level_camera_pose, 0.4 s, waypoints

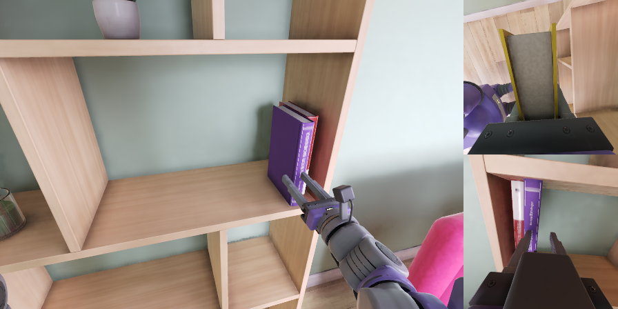R 156 302 460, -26 -6 96, -97 0 -26, 39. L -349 532 155, -7 100 -1, -17 0 98, 32. Head -15 27. Camera 1321, 0 46 89, 100 0 0
R539575365474494596403500474039 L413633289493600499483500598032 E500500

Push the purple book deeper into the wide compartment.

R537575373474494596403500474039 L413633289493600498483500598000 E501502
